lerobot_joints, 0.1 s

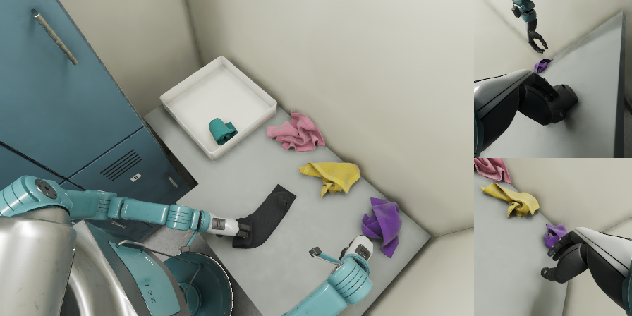R joints 34 10 1 92 10 -84 0, 582 -285 908, 0 0 -100, 100 -1 0, 29, tips 15 25 124, 21 69 125, 4 69 125. L joints 9 18 -48 114 5 -47 13, 376 -23 823, 24 -23 -94, -69 64 -33, 32, tips 15 -24 124, 21 -71 125, 4 -71 125. Torso joints 334. Base. Camera 323 -181 1744, 23 37 -90, 76 -64 -7
{"right_j1.pos": 34.3, "right_j2.pos": 9.9, "right_j3.pos": 0.9, "right_j4.pos": 92.4, "right_j5.pos": 9.9, "right_j6.pos": -83.7, "right_j7.pos": -0.1, "right_grip.pos": 30, "right_thumb_x.pos": 15.0, "right_thumb_y.pos": 24.9, "right_thumb_z.pos": 124.1, "right_index_x.pos": 20.8, "right_index_y.pos": 68.7, "right_index_z.pos": 125.2, "right_middle_x.pos": 4.0, "right_middle_y.pos": 68.6, "right_middle_z.pos": 125.0, "left_j1.pos": 9.3, "left_j2.pos": 18.5, "left_j3.pos": -48.2, "left_j4.pos": 114.3, "left_j5.pos": 4.7, "left_j6.pos": -46.7, "left_j7.pos": 12.6, "left_grip.pos": 33, "left_thumb_x.pos": 15.2, "left_thumb_y.pos": -23.9, "left_thumb_z.pos": 124.3, "left_index_x.pos": 21.2, "left_index_y.pos": -70.6, "left_index_z.pos": 125.4, "left_middle_x.pos": 4.1, "left_middle_y.pos": -70.8, "left_middle_z.pos": 125.4, "t1.pos": 333.5, "forward.pos": 0.0, "left.pos": 0.0, "turn_left.pos": 0.0}

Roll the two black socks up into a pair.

{"right_j1.pos": 34.3, "right_j2.pos": 9.9, "right_j3.pos": 0.9, "right_j4.pos": 92.4, "right_j5.pos": 9.9, "right_j6.pos": -83.7, "right_j7.pos": -0.1, "right_grip.pos": 30, "right_thumb_x.pos": 15.2, "right_thumb_y.pos": 25.1, "right_thumb_z.pos": 124.3, "right_index_x.pos": 20.7, "right_index_y.pos": 68.8, "right_index_z.pos": 125.2, "right_middle_x.pos": 4.4, "right_middle_y.pos": 69.1, "right_middle_z.pos": 124.9, "left_j1.pos": 9.5, "left_j2.pos": 18.2, "left_j3.pos": -48.3, "left_j4.pos": 113.6, "left_j5.pos": 4.7, "left_j6.pos": -46.6, "left_j7.pos": 12.5, "left_grip.pos": 24, "left_thumb_x.pos": 15.2, "left_thumb_y.pos": -27.3, "left_thumb_z.pos": 124.3, "left_index_x.pos": 21.2, "left_index_y.pos": -64.9, "left_index_z.pos": 125.5, "left_middle_x.pos": 4.1, "left_middle_y.pos": -66.4, "left_middle_z.pos": 125.3, "t1.pos": 333.4, "forward.pos": 0.0, "left.pos": 0.1, "turn_left.pos": 0.0}
